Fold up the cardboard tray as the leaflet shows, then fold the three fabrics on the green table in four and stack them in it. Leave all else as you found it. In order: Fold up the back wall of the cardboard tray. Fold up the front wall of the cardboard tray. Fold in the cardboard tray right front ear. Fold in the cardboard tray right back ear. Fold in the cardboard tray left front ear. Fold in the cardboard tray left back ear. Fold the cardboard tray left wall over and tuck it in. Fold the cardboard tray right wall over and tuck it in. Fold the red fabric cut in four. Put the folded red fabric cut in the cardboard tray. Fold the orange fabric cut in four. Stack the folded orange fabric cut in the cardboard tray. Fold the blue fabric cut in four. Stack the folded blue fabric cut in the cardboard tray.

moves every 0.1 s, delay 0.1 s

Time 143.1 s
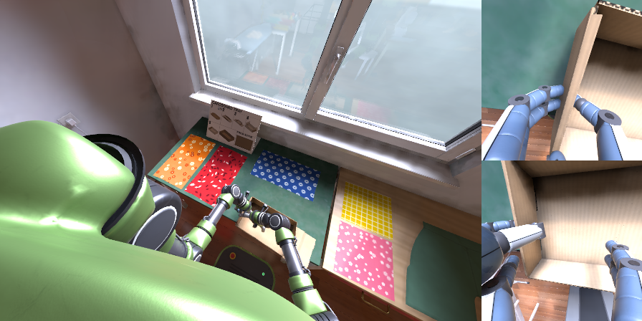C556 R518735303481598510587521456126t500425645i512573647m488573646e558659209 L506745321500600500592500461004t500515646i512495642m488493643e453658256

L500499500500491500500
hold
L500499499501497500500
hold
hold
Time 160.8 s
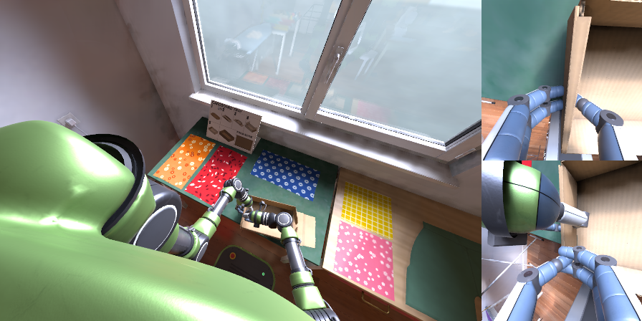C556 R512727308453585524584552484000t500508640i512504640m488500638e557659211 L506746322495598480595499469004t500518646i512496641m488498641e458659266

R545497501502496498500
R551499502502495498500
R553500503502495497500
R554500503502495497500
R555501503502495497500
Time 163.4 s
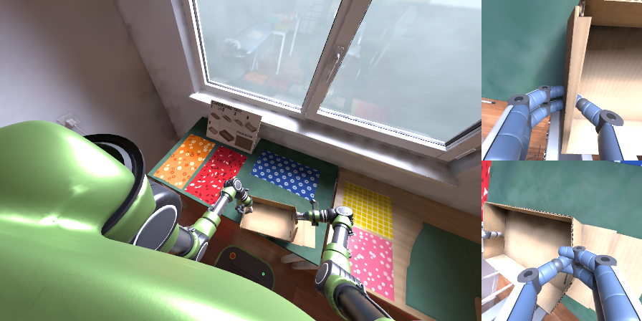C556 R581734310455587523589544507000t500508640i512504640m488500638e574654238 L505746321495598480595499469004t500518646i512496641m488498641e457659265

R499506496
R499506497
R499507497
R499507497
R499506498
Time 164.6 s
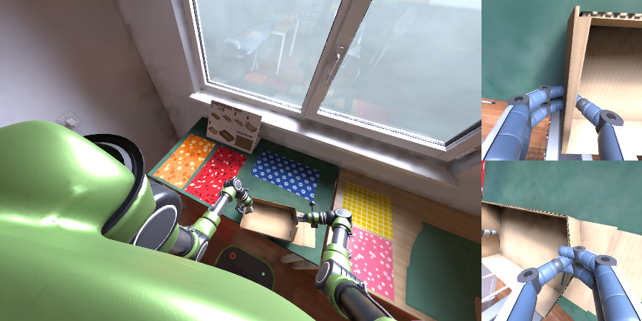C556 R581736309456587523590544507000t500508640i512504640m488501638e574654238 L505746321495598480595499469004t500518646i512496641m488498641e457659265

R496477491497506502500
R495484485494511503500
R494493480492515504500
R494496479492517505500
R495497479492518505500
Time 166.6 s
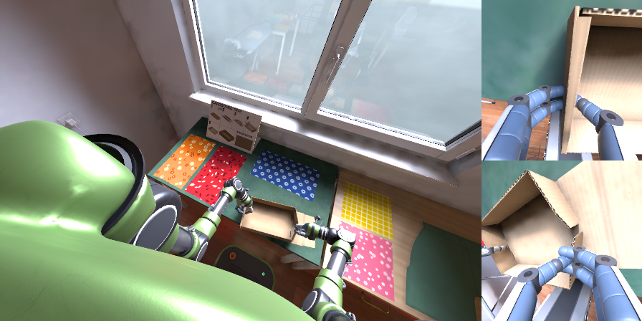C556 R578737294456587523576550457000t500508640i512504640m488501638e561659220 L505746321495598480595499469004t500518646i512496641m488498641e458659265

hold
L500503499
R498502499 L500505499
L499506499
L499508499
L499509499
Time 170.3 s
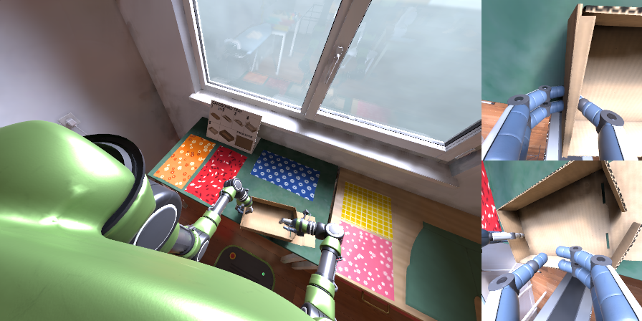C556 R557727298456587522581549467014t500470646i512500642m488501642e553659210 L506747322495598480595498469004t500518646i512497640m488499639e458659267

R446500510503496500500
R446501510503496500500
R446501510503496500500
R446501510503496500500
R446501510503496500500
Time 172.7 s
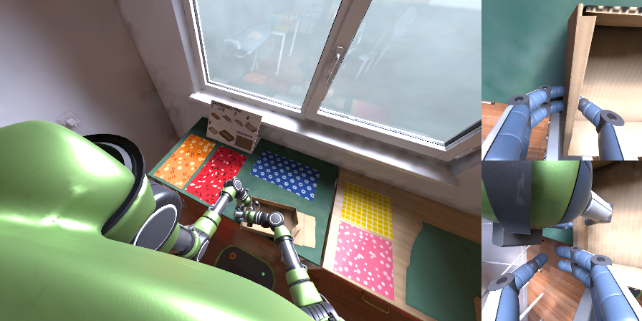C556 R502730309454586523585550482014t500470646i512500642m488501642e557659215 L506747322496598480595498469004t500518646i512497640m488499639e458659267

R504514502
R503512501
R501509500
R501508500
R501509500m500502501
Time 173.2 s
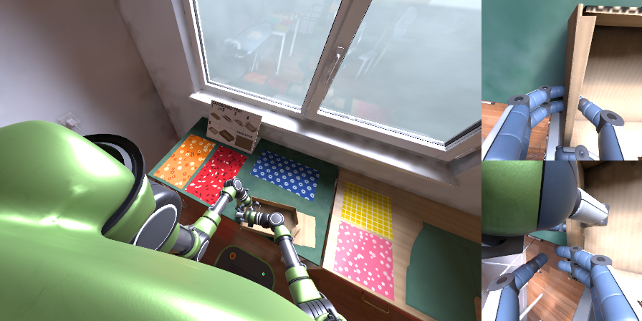C556 R503735310454586523584550482013t500470646i512500642m488499641e556659217 L506747322496598480595498469004t500518646i512497640m488499639e458659267

R501510500m500505503
R500512500i500502501m500510506
R499513499i500505503m500516508
R499512499i500509505m500520509
Ri500514507m500520509
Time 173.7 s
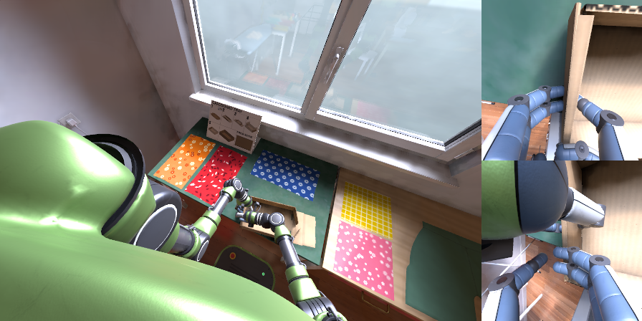C556 R503736310454586524584550482008t500470646i512496639m488493637e556659218 L506747323495598480595498469004t500518646i512497640m488498639e458659268

Ri500518508
Ri500520508
hold
L500507499
hold
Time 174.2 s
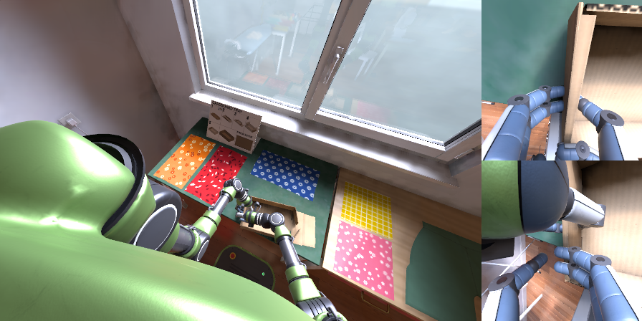C556 R503736310454586524584550482010t500470646i512499640m488496638e556659218 L506747323495598480595498469004t500518646i512497640m488499638e458659268

hold
hold
hold
R498500499 L500505499
R498489499 L500503499
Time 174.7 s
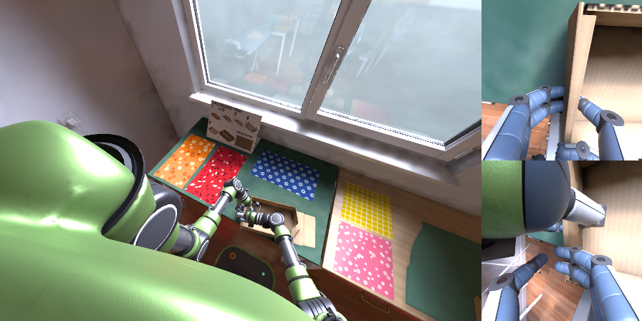C556 R503735310454586524585550482014t500470646i512502642m488499640e557659218 L506747322495598480595498469004t500519647i512497640m488499638e459659268

R502480497 L500501499
R509475496i500495499m500500502 L500500499
R518476494499501499500i500486495m500492498 L500500498
R526482492498502498500i500487495m500490496
R531488491497502497500i500495498
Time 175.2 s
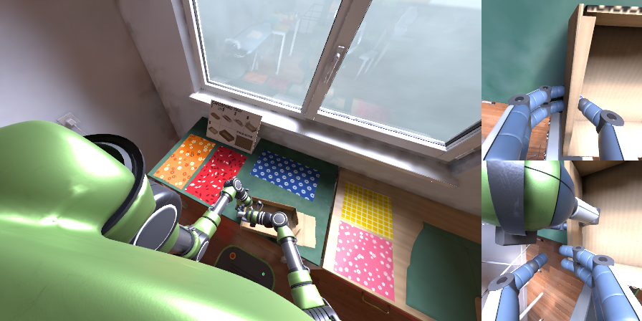C556 R507727308455587523585549480014t500470646i512500642m488502643e557659211 L505747321495598480595499469004t500519647i512497641m488499639e458659266

R534491490497503497500m500499499
R536493487497503496500i500501500
R538496483497504496500
R540498480498505496500
R541499479498505496500
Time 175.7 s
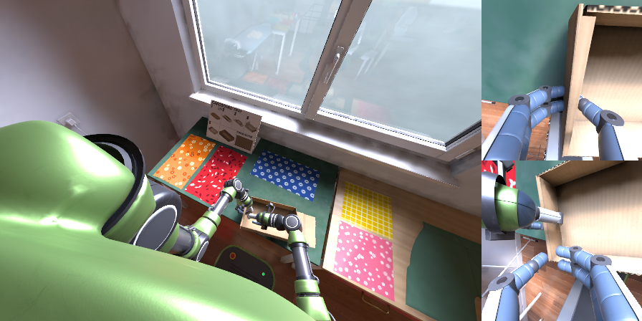C556 R525725301461590522586544473014t500470646i512500642m488501642e556658203 L505747321495598480595499469004t500519647i512497641m488499639e458659266

R541498479498505496500
R541499479498505496500
R541499479498505496500
R538499480498505496500
R527499485498504496500
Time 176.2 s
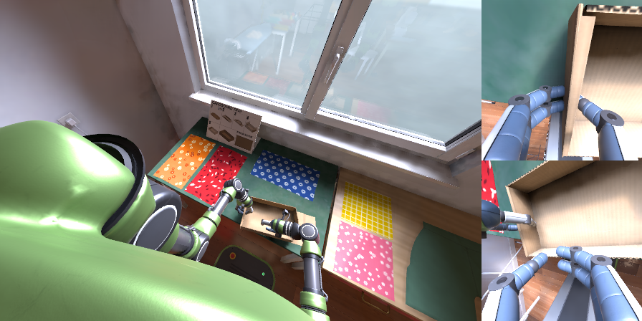C556 R542724293467592522586539466014t500470646i512501642m488501642e550657196 L505747321495598480595499469004t500519647i512497641m488499639e458659266

hold
R505500497
hold
R500500500500500500500
hold
Rt500500488i500522493m500522493
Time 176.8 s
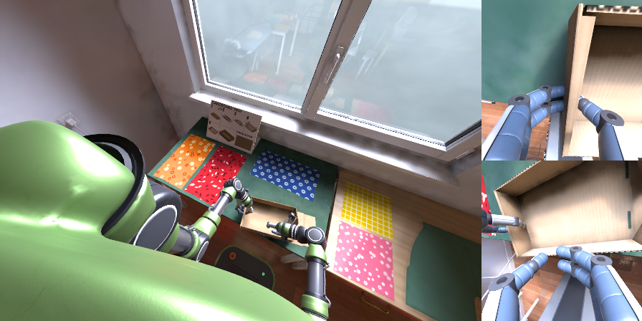C556 R544724292469593521586537464014t500470646i512501642m488501642e549656195 L505747321495598480595499469004t500519647i512497641m488499639e458659266

Rt500492493i500539499m500538499
Rt500482502i500544506m500544506
Rt500476507i500533508m500533508
Rt500472506i500531505m500532505
Rt500473501i500530501m500530501
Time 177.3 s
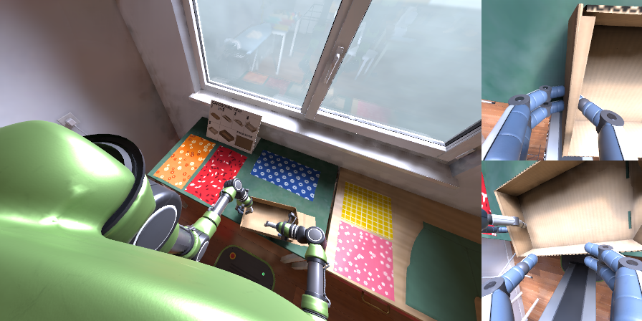C556 R544724292469593521586537464085t500447646i512548647m488548647e549656195 L505747321495598480595499469004t500519647i512497641m488499639e458659266

Rt500479500i500521501m500521501
Rm500510500
Rt500494500i500506500m500506499
Rt500498500
R509501494500500499500t500509500i500492499m500494499 L498500500500501500500
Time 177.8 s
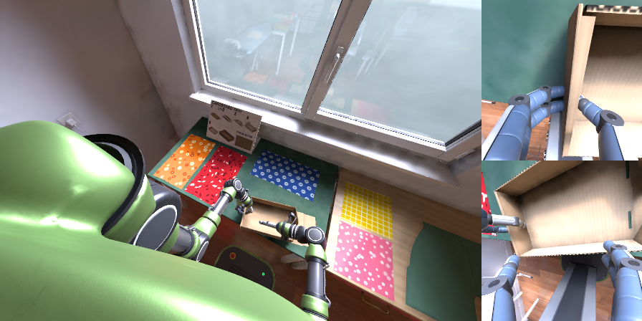C556 R544724292469593521586537464126t500425646i512573647m488572647e549656195 L505747321495598480595499469004t500519647i512497641m488499639e458659266

R525504486499501498500t500512500i500489500m500489500 L494500502500503500500
R540507479498502497500t500511499i500490499m500489499 L491500504500505500500
R548509475498503496500t500510499i500490499m500489499 L489500505500506500500
R550510473498503495500t500511500i500489500m500489500 L489500506500506501500
R551510473497503495500t500512500i500488500m500488500 L489500506500506501500
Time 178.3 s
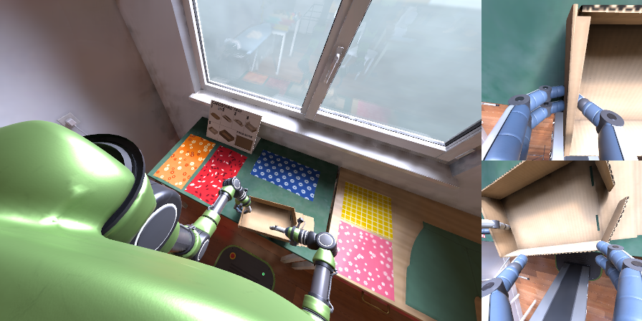C556 R561727283474594521586533461094t500443646i512554647m488554646e544656197 L502747323494598480593498463004t500519647i512497641m488500639e458659268

R547511473498503496500t500512500i500488500m500487499 L489500506500506501500
R540514473500502497500t500512497i500488496m500488495 L489500506501506500500
R532517473502501498500t500512492i500488491m500487489 L489500505500506500500
R528519473502500499500t500513487i500487485m500487485 L489500505500506500500
R527519474503500500500t500510491i500494495m500495496 L489500505500507501500
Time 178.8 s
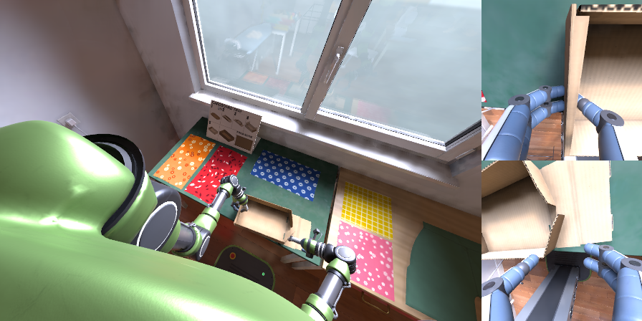C556 R576733273476595522586531459058t500461639i512537639m488535637e540657203 L498747326493598481590498456004t500519647i512497641m488500639e459659270

R527519474503499500500t500511497i500493499m500494500 L488500505500507501500
R522516478t500504495i500497496m500498497 L490500504500506501500
Rt500505498i500495497m500495496
R505504494t500497496i500502496m500502496
R501501498t500501499i500500499m500500499
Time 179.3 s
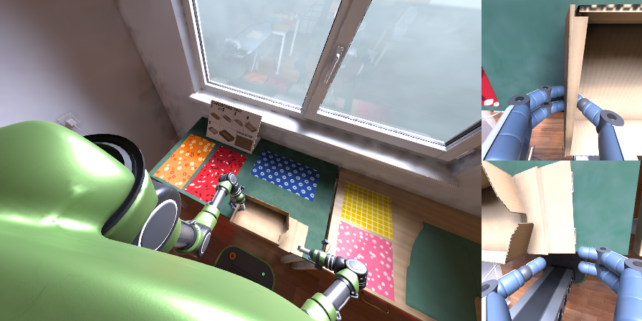C556 R583738266476594525586533461043t500470632i512530633m488530632e542658209 L494747327491598481586498449004t500519647i512497641m488500639e459659271

Rt500509495i500494497m500494498
Rt500500499i500500499m500500499
Rt500497499i500501498m500501499
hold
hold
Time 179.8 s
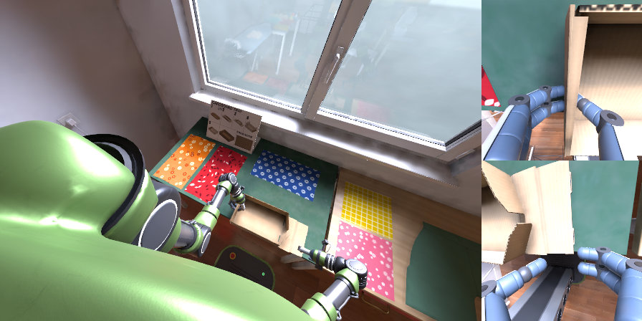C556 R584739266476594525586532461046t500468629i512531630m488531631e542658209 L494747327491598481586498449004t500519647i512497641m488500639e460659271

Ri500501500
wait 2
R492501516500499501500
R484503534498498503500
R478504549498497504500
R474505552497498505500
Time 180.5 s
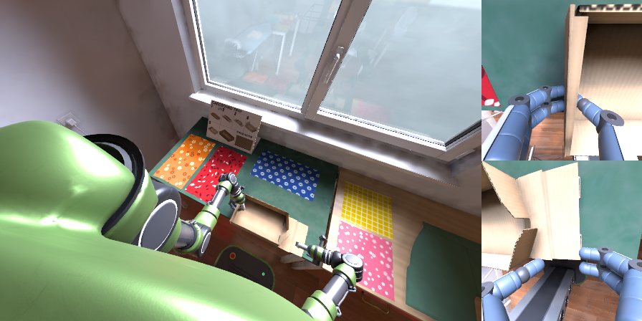C556 R580739275474594522586533462046t500468629i512531631m488531631e547658209 L495747327491598481586498449004t500519647i512497641m488500639e460659272

R466506548496499506500
R458508540496499506500
R461507530497500505500
R470504522499500503500
R481501517
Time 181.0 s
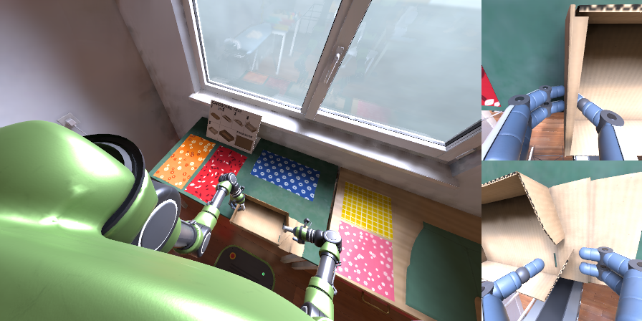C556 R565742292467593516585537461046t500468629i512531631m488531631e553659212 L494747327491598481586498449004t500519647i512497641m488500639e460659271

R486499516
R484499515
R479499515
R476500512
R478500510
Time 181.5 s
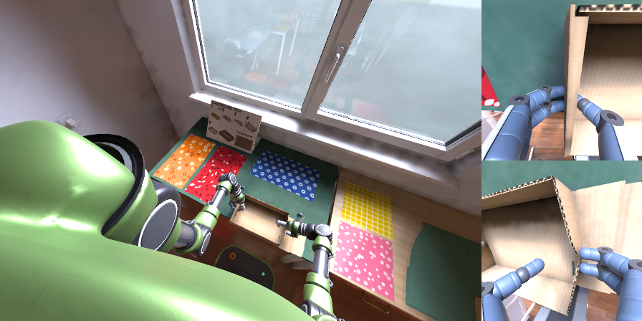C556 R558742298467593517584537461046t500468629i512531631m488531631e555659213 L494747327491598481586498449004t500519647i512497641m488500639e459659271

R480500508
R481499508
R482499507
R483499507
R488499505
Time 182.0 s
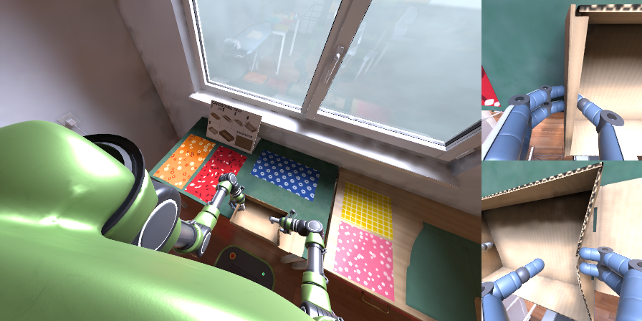C556 R550742301467593517584537461046t500468629i512531631m488531631e555659213 L494747327491598481586498449004t500519647i512497641m488500639e459659271

hold
hold
R499500499
hold
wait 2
R508499495
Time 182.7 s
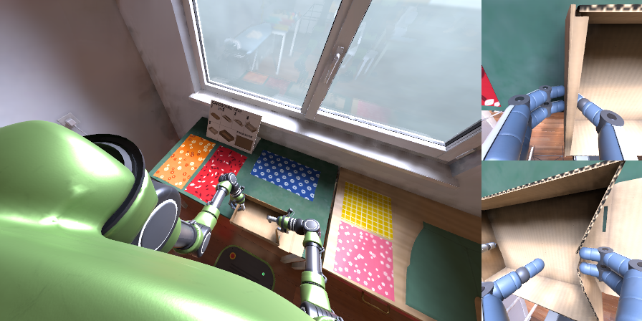C556 R549742302467593517584537461046t500468629i512531631m488531631e555659213 L494747327491598481586498449004t500519647i512497641m488500639e460659271

R517499491
R525499488
R527499487
R527499487
R528499485
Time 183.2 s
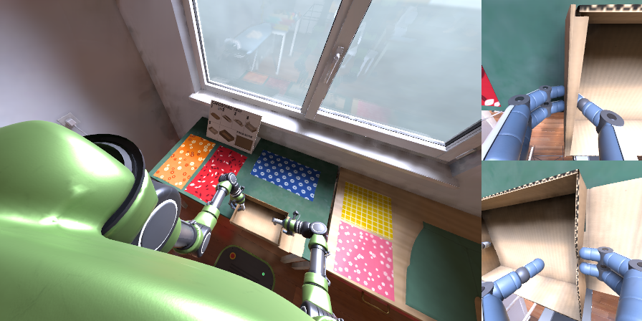C556 R558742298466593517584538461046t500468629i512531631m488531631e555659213 L494747327491598481586498449004t500519647i512497641m488500639e459659271

R531498475501500498500
R536497463502501497500 L500500499501502500500
R539496454503501496500
R539497450504502496500 L500500499501503500500
R533501448504501497500 L500500500500503501500
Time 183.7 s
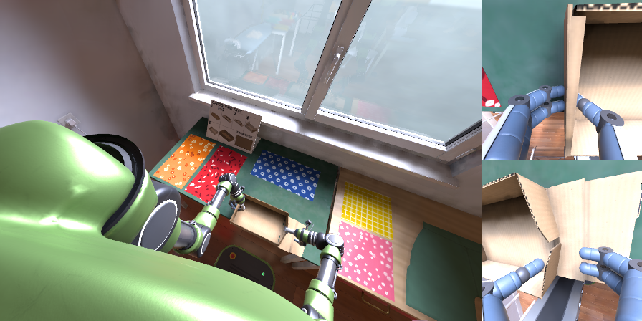C556 R573741284470593521585537462046t500468629i512531631m488531631e550658210 L495747327491598482585498448004t500519647i512497641m488500639e459659271

R526506446504501498500 L500500500500503501500
R521509445503501499500 L500500500500503501500
R518510446503501499500 L500500499500503500500
R512507461
L499500499
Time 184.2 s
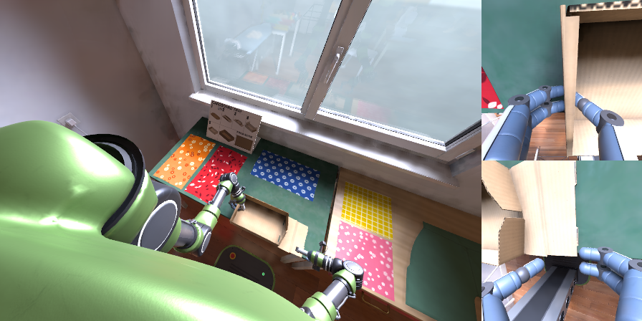C556 R582744262471592528585538462046t500468629i512531631m488531631e544658211 L495747328490598482583499445004t500519647i512496641m488500639e460659272

hold
hold
hold
R498505495500500501500 L499500499500501501500
R496511491501500502500 L499500498500502500500
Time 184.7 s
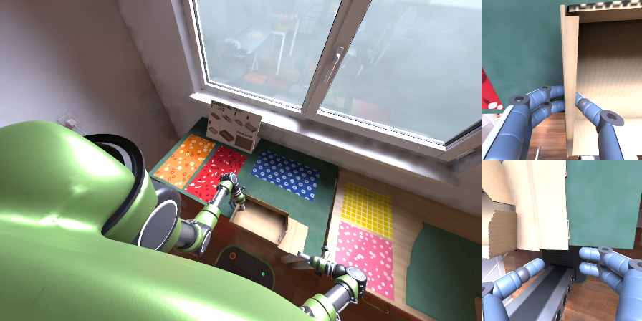C556 R583745261472592527585537462046t500468629i512531631m488531631e544658211 L494747327490598482583499444004t500519647i512496641m488500639e460659272

R495515488 L499500498500503500500
R494516488501500502500 L499500497500503500500
R494516492 L499500497500503501500
R495517496 L499500497500504501500
R495518500 L499500497
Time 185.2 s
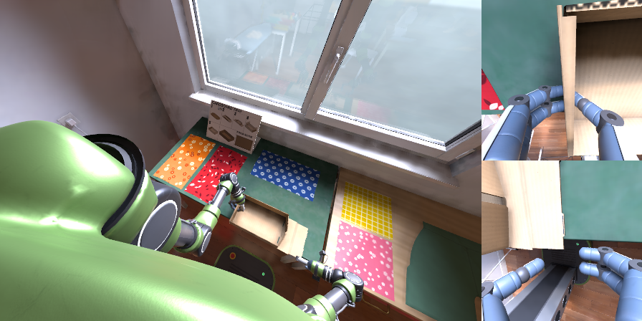C556 R580752257469591528584540463046t500468629i512531631m488531631e546658212 L494747327489598483581499441004t500519647i512496641m488500639e460659272

R495517501 L499500498500504500500
R496512500 L499500498
hold
hold
hold
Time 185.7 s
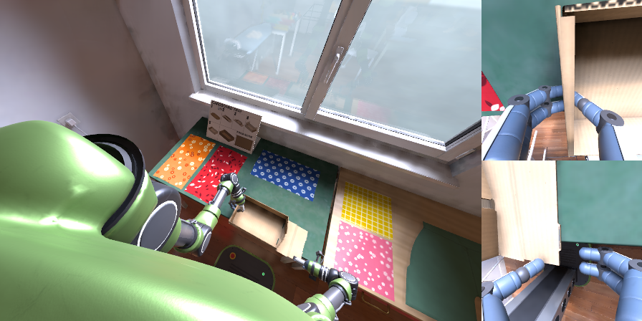C556 R579756257469591528584540463046t500468629i512531631m488531631e548658213 L494747326489598483579498439004t500519647i512496641m488500639e460659272

hold
Lt500519500i500486503m500483506
Lt500529502i500485504m500484506
Lt500532502i500480507m500480508
Lt500532498i500479505m500479506
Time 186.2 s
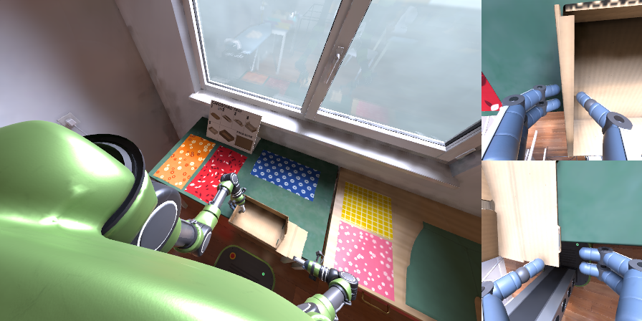C556 R579756257469591528584540463046t500468629i512531631m488531631e548658213 L494747326488598483579499439041t500543649i512483645m488486645e460659272

Lt500529495i500479503m500479504
Lt500520496i500478502m500478503
Lt500510498i500478500m500478501
Lt500502500i500478499m500478500
Lt500499501i500479498m500478498
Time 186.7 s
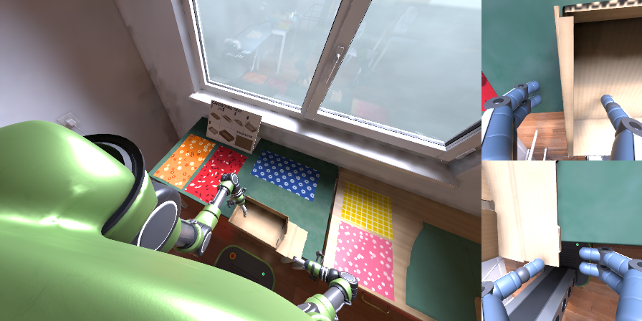C556 R579756257469591528584540463046t500468629i512531631m488531631e548658213 L494747326488598483579499439100t500570645i512452649m488455649e460659272

Li500483498m500480497
Li500487498m500484497
Li500493499
hold
Lm500498500
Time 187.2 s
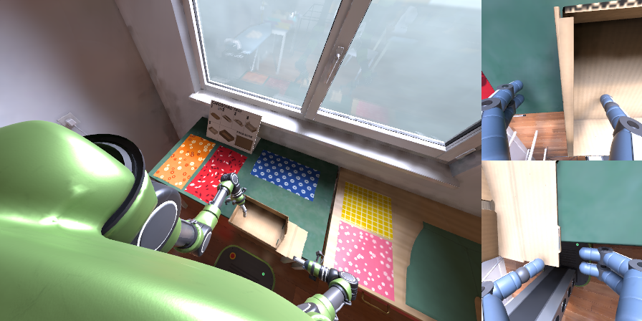C556 R579756257469591528584540463046t500468629i512531631m488531631e548658213 L494747326488598483579499439119t500569646i512433647m488433646e460659272

L500490499502498499500
L501474498505496498500
L504459495508493496500
L509452492510492494500
L520458486510491493500
L536471479510491494500
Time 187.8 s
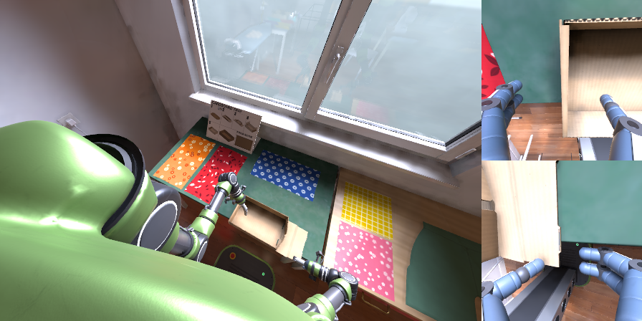C556 R579756257469591528584540463046t500468629i512531631m488531631e548658213 L496735325494599491583500445119t500569646i512433647m488432646e455659259

L549486474509492495500
L554500471506494497500
L547515475502496498500
L534530482
R496500502 L520541489
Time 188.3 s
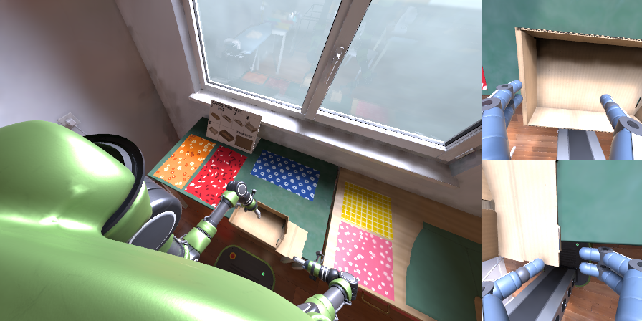C556 R579756257469591528584540463046t500468629i512531631m488531631e548658213 L515732316499600500588501453119t500569646i512433647m488432646e450658257

R490500505 L509547495
R484500508 L503542497
R482499509 L500531499
R481499509 L499520499
R481499509 L499513499
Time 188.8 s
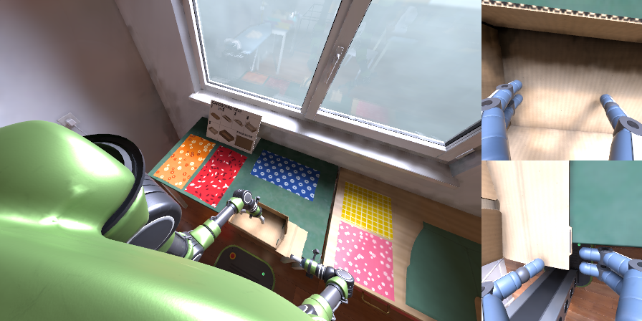C556 R575756260469591528584540463046t500468629i512531631m488531631e545658211 L519749314499600499588500453119t500569646i512433647m488432646e454659261

R484500507 L500509499
R490500504 L499508499t500500499
R495500502 Lm500502501
Li500503501m500503501
Li500504502m500504502
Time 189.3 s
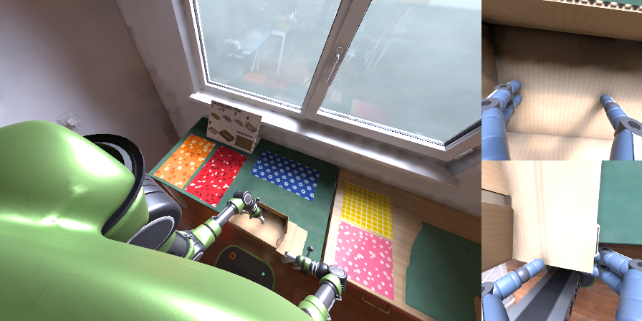C556 R570756263469591528584540463046t500468629i512531631m488531631e543658210 L519750315499600500588501453120t500568645i512432646m488431646e454659262

Lm500505502
Lt500500501i500505502m500506502
hold
R500500501
R500500502
hold
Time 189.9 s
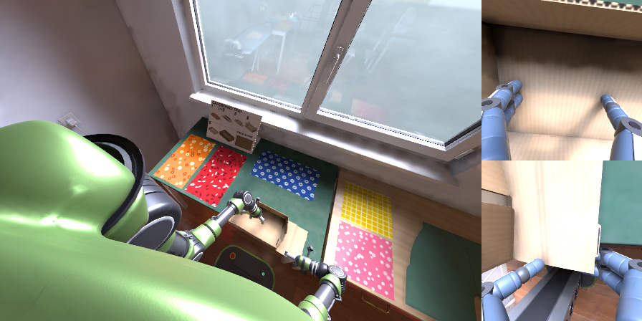C556 R570756263469591528584540463046t500468629i512531631m488531631e543658210 L519750315499600501588501453120t500569645i512432647m488432647e454659262

hold
hold
R500494500499500501500
R500489500
R500486501498500500500
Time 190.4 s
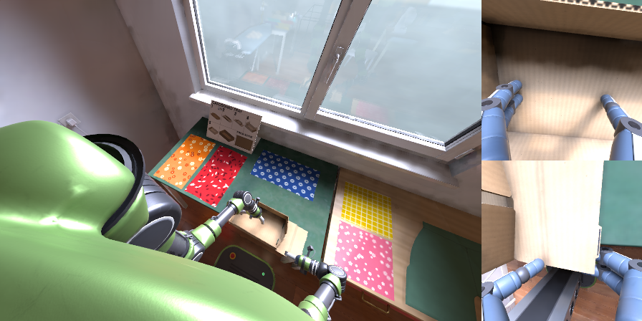C556 R570755263469591528584540463046t500468629i512531631m488531631e543658209 L519750315499600500588501453120t500569645i512432647m488432647e454659262

R501485502
R501484505498500498500
R502483508499500497500
R502483512498500496500
R504483516498500496500
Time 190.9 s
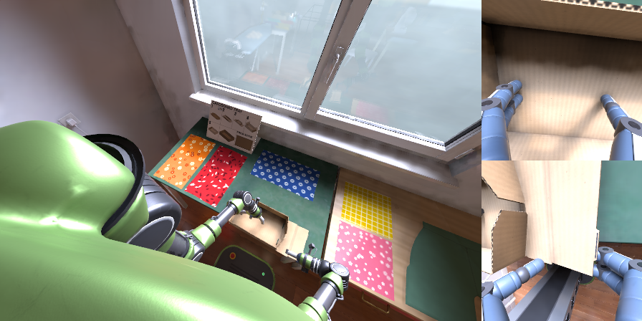C556 R571747266472593525585536461047t500468629i512532631m488531631e540657206 L519750315499600501588501453120t500569645i512432647m488432647e454659262

R504484520498501495500i500499499
R504485522498501495500i500498499
R503489516
hold
R501497504i500497499
